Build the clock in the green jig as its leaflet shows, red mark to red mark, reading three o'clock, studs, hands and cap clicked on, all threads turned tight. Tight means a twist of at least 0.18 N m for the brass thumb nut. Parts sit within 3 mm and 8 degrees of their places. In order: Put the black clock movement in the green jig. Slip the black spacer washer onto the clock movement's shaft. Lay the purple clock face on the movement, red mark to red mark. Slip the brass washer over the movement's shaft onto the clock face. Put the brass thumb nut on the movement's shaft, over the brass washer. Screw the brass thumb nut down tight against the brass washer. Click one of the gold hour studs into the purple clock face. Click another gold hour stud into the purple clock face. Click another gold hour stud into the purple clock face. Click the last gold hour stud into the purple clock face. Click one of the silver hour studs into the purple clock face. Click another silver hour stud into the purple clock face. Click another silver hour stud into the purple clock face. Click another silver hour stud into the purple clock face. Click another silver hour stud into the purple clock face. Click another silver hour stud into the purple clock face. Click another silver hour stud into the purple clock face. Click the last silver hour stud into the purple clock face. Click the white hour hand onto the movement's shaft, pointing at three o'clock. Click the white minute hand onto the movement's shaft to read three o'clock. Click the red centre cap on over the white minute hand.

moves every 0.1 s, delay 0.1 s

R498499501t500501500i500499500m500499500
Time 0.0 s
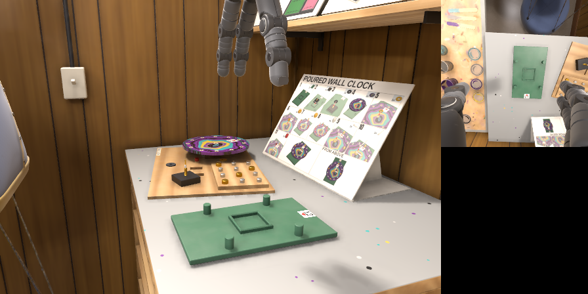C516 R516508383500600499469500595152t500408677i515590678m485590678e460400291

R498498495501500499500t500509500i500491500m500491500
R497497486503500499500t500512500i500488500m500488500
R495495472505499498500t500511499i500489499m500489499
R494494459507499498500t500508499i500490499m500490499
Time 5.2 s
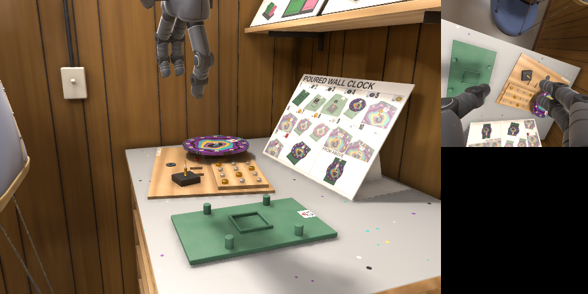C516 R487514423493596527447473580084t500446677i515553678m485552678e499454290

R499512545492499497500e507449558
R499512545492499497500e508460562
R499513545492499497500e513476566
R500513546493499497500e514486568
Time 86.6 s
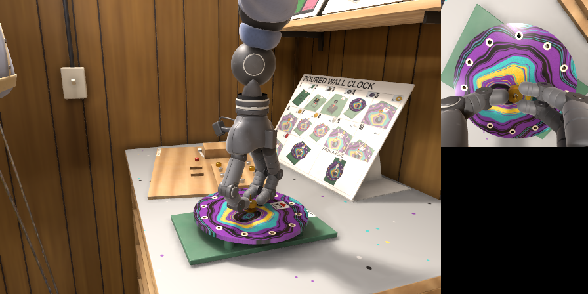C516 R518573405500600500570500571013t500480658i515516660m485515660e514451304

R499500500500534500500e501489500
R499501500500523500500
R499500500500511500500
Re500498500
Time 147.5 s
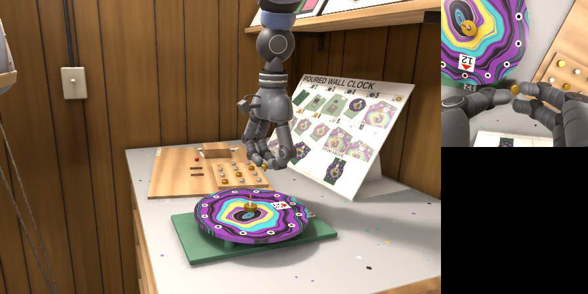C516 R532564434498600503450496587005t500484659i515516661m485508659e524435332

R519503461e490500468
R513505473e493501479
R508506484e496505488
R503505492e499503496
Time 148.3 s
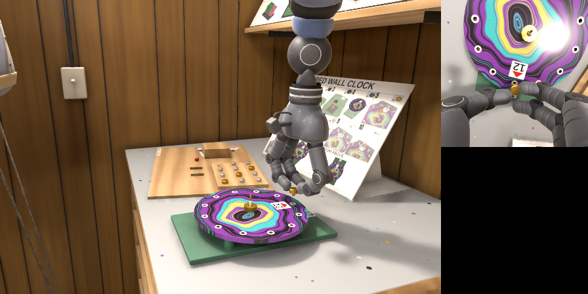C516 R542569413498600503450497587005t500484659i515516661m485508658e519436316

hold
hold
R499499501
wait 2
R499498501
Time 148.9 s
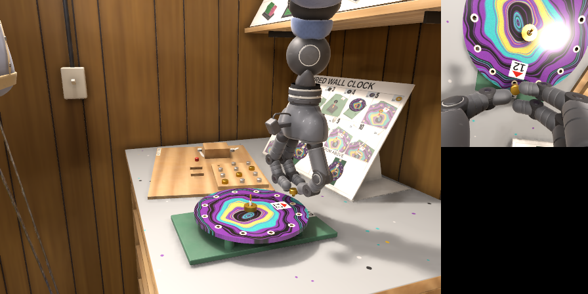C516 R542569413499600503450497587005t500484659i515516661m485508658e519436316

hold
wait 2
R499504500
R498510500
R498509500
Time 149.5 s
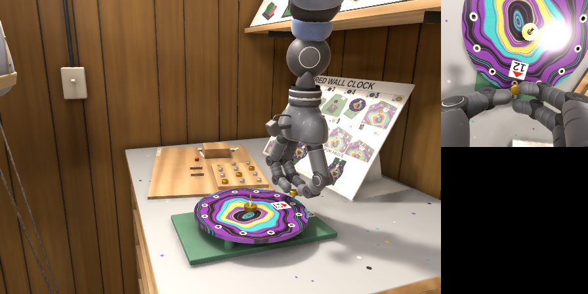C516 R542571413499600503450497587005t500484659i515516661m485508658e519437317

R499504501
R499502501
R498501500t500503499i500494497
R498500500
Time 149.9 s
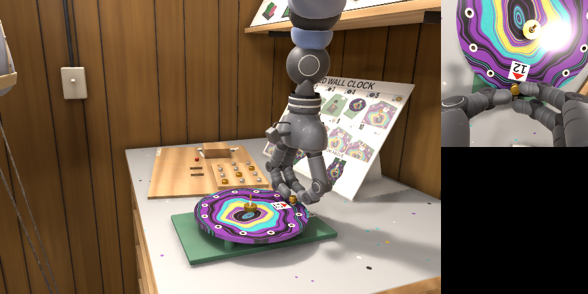C516 R542573413499600503450497587005t500484658i515516661m485508658e520439317

hold
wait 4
R499498500
hold
hold
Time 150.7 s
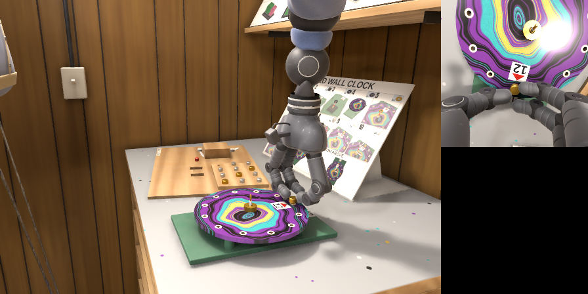C516 R542574413499600503450497587005t500484659i515515661m485508658e520439317

hold
R499500501t500506497i500492496m500498499
R498501501t500509495i500490495m500495498
R498501501
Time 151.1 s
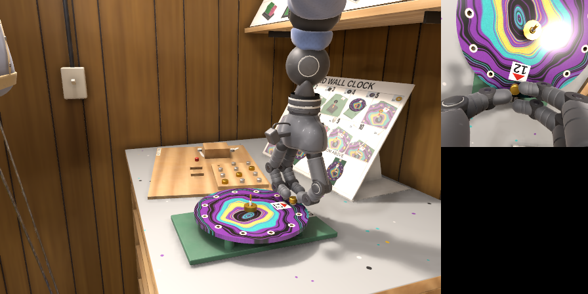C516 R542574413499600503450497587005t500484659i515516661m485508658e520439317

R498499502t500510494i500488494m500496498
R498500502
R498501501
R498503501i500487494m500499500
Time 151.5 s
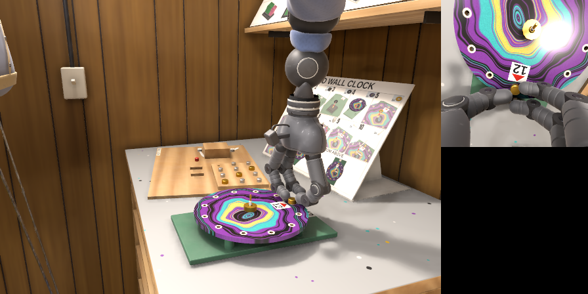C516 R542574414499600503450497587002t500485659i515516661m485503656e520440317

R497504500
R497506500
R497507500
hold
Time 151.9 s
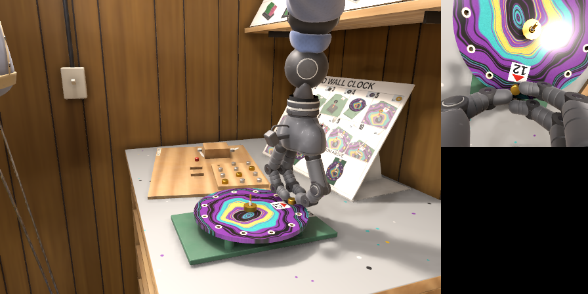C516 R542575414499600503450497587002t500485659i515516661m485502656e520440317

R496505500t500511495i500488495
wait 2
R497503501t500505498i500494498
R497501501t500499500i500499500
R498499501t500498500i500501500m500502500
R499497501t500497500i500503500m500503500
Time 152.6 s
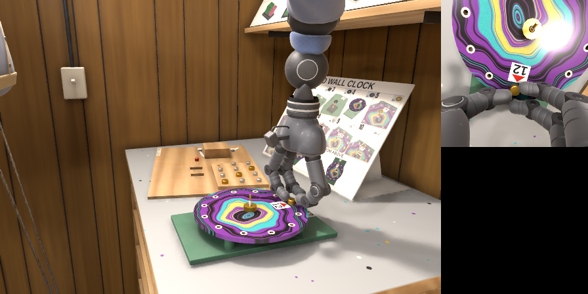C516 R542575414499600503450497587002t500484658i515516661m485502656e520440318

R500496500t500496500i500505500m500505500
R499496500t500494500i500506500m500512502
R498492501t500497500i500502500m500514503
R497487503500498500500
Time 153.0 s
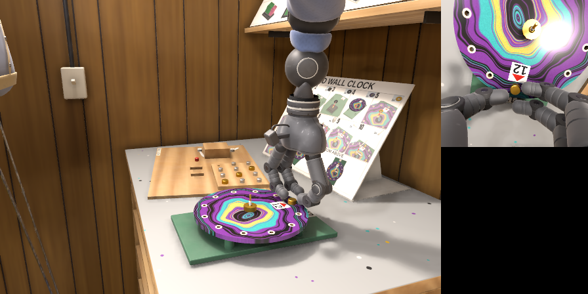C516 R542574414499600503450497587014t500479658i515521661m485510657e520440317

R492486510500490500500m500507502e502490506
R484488518500482500500e505488517
R476490528499472500500
R471493536500464500500
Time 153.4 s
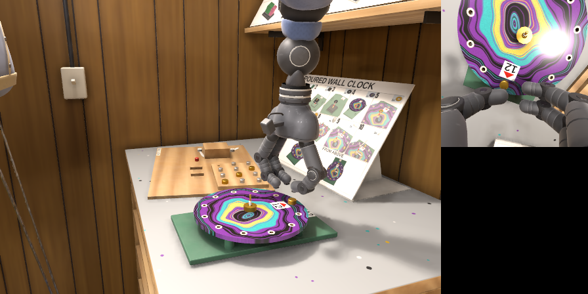C516 R537569419498600503434497575019t500478658i515520661m485519660e521435320

R467498539500461500500
R466499540500459500500i500500499e509495542
R465501540500458500500e508495548
R466503540500458500500e507496548
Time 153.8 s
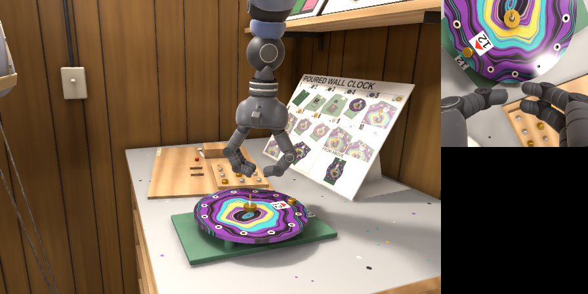C516 R523569436497600501403497522019t500478658i515520660m485519660e525432337

R467507539500460500500e506498547
R469511536500464500500
R475514529500471500500
R482516521500478500500
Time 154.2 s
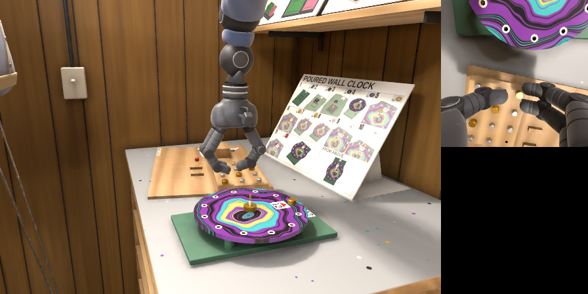C516 R509573452497600499406497465019t500478658i515520660m485519660e527431359

R489515511501488500500
R495513504501496500500
R498509500
R499505500
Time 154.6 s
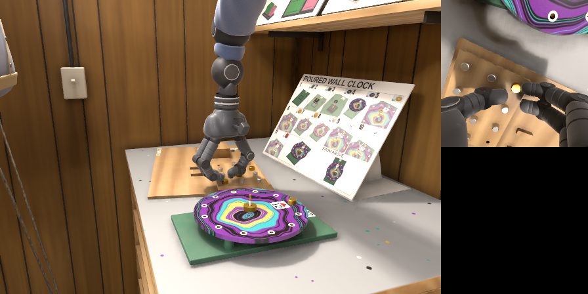C516 R506579456497600499413497450019t500478658i515520660m485519660e528435368

hold
hold
R499499501
hold
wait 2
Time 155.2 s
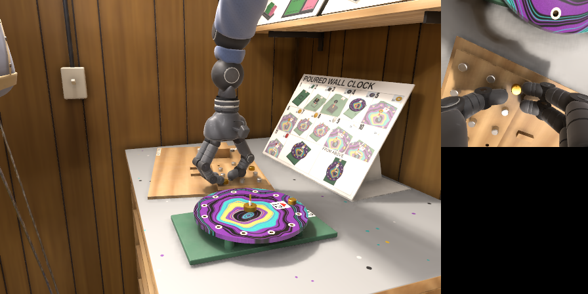C516 R506581457497600499413497450019t500478658i515520660m485519660e528437368

R498499500
R497499500
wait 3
Rt500505500i500495500m500496500
hold
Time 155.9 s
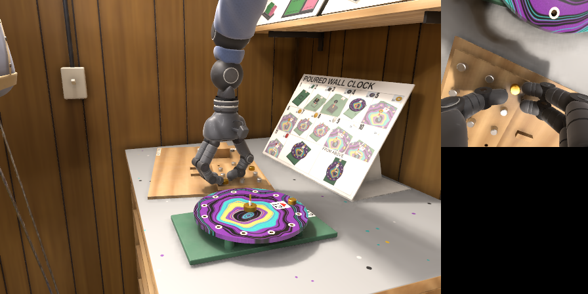C516 R506581456497600499413497450019t500478658i515520660m485519660e528437368

Rm500495500
Rt500503500i500495500m500495500
Rt500503500i500495500m500496500
Rt500498500i500501500m500495500
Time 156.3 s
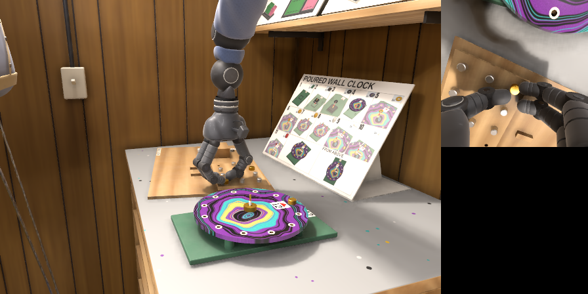C516 R506581456497600499413497450009t500483659i515516660m485514660e528437368

Ri500501499m500495500
hold
Rt500502500i500499500m500501500
Rt500504498i500497499m500500499
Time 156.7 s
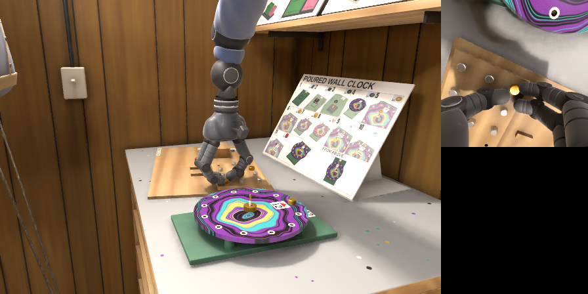C516 R506581456497600499413497450008t500482659i515516660m485509660e528437368

Rt500506500i500495500m500498500
Rt500501500i500500501m500500501
Rt500502499i500498499m500499500
Rt500503498i500497498m500499499
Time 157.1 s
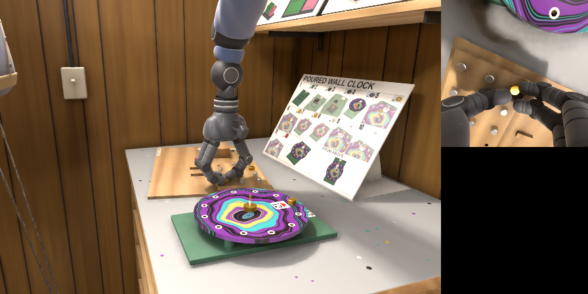C516 R506580456497600499413497450005t500484659i515515661m485508660e528437368

R499497500t500503498
R499491500t500504498i500495498m500498499
R500484497e499489496
R501478491e499482488
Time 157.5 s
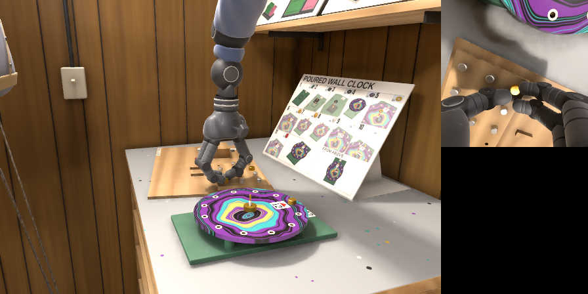C516 R506579456497600499413497450005t500484659i515516661m485508659e528436367

R504475479
R510475464
R512478452
R514481447e491484444
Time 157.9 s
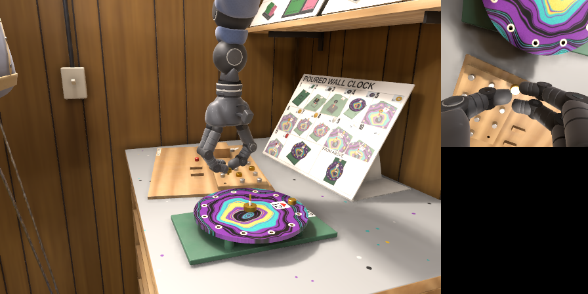C516 R508569447498600499413498450004t500485659i515516661m485507659e527427356

R515485444e489486443
R515488444e486491442
R515492443e484494443
R514497442e482499444
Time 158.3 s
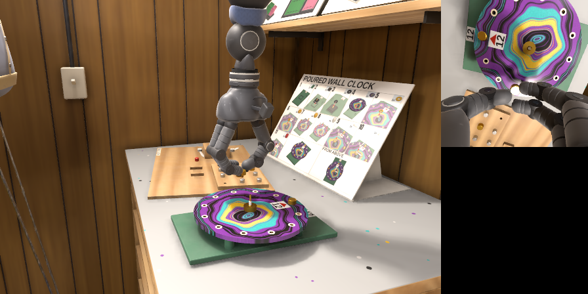C516 R515563422498600500413498450004t500485659i515516661m485507659e522421330

R515498445e480510442
R513504448e479522445
R511507455
R508508467
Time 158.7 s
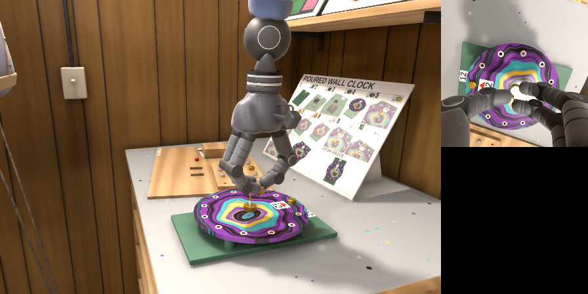C516 R522563397497600500413497450004t500485659i515516661m485507659e513424304

R505508478e490517479
R503508487e493521484
R501507494e496515490
R500505498
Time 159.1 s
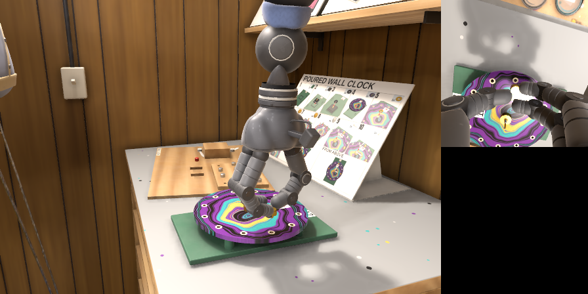C516 R525567386497600499413497450004t500485659i515516661m485507659e508431293

R499503500
hold
hold
hold
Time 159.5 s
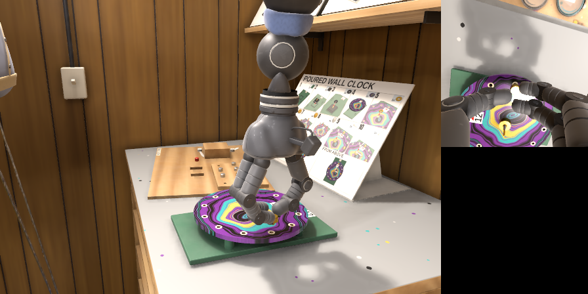C516 R525569385497600499413497450004t500485659i515516661m485507659e508433293

R497504501
R497508502
R498507502
R499504501
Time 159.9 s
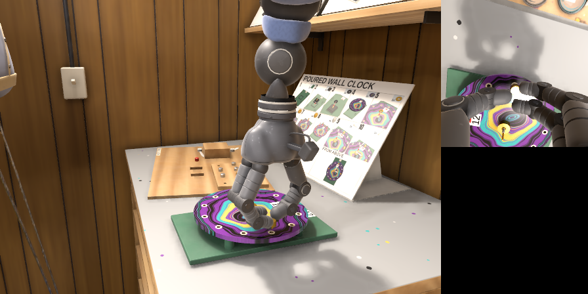C516 R525572386497600499413497450004t500485659i515516661m485507659e508434293

R498502500
R498501500
R499500501
Rt500503499i500494497
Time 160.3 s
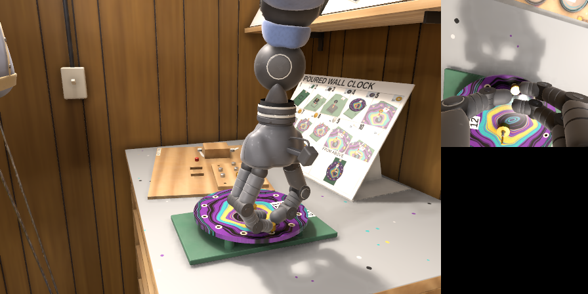C516 R524573386497600499413497450004t500485659i515516661m485507659e508435293

R499499501
hold
Rt500504497i500494496m500499499
R499500500t500507496i500491495m500496498
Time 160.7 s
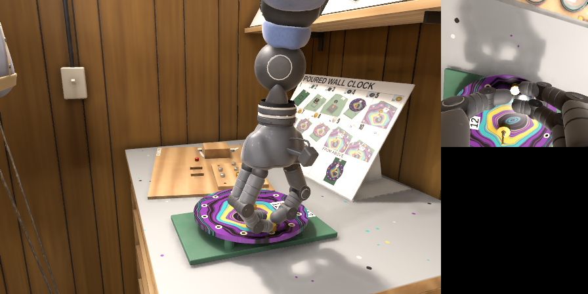C516 R525573386497600499413497450004t500484659i515515661m485507659e508435294

R499502500t500509494i500490494m500495497
R498503501t500509495m500496498
R498502502t500510495i500489494m500497499
R498502502i500488494
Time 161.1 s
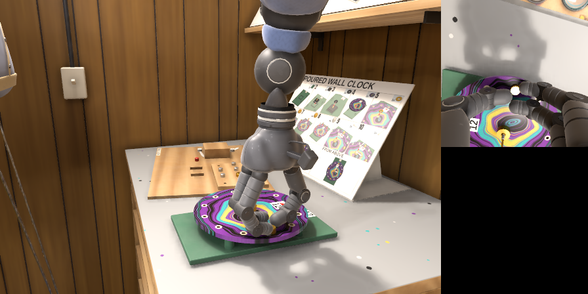C516 R525574386497600499413497450002t500485659i515516660m485502656e509436294

R498504502
R498505502
R497506502
hold
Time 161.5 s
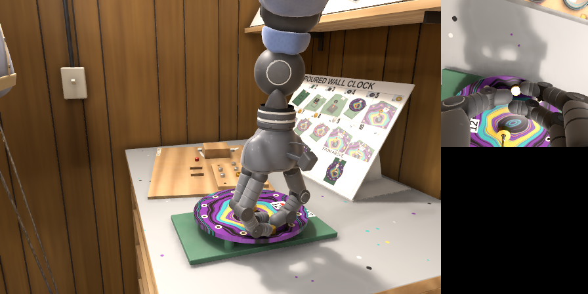C516 R525575386497600499413497450001t500485658i515517660m485501656e509436294

R497504502
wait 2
R497501501t500504498i500494498
R498499501t500501500i500499500
R498497500t500498500i500501500m500502500
R498495500t500497500i500503500m500503500
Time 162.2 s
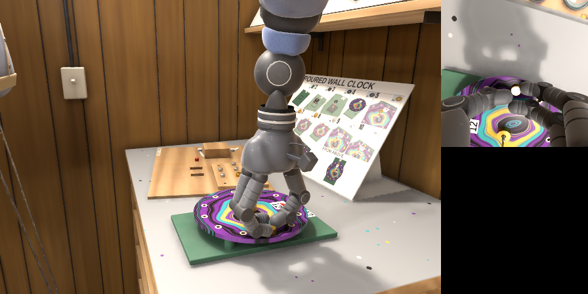C516 R525575386497600499413497450001t500485658i515517660m485501656e509437294

Rt500496499i500505500m500505500
R499496501t500494500i500507500m500512502
R499492501t500496500i500503500m500514503
R499486504i500499500m500512503
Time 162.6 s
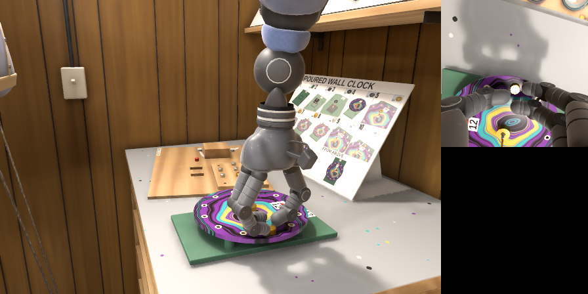C516 R524574386497600499413497450010t500481658i515521660m485507656e509436294

R498481516501500500500m500508502e504490509
R496480530502500501500
R494482546502500502500
R493486557503500502500
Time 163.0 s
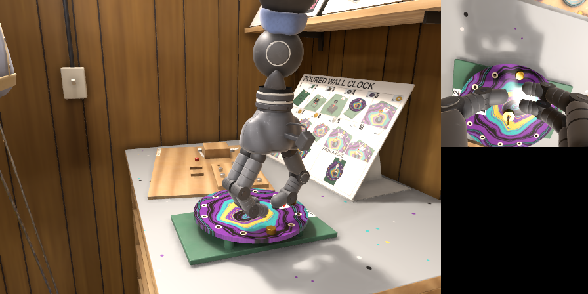C516 R524567393497600501413498450018t500479658i515521660m485519659e510432297

R492491563504500502500e519501542
R492496564505500503500e518503545
R492500565505500503500
R491503564505500502500
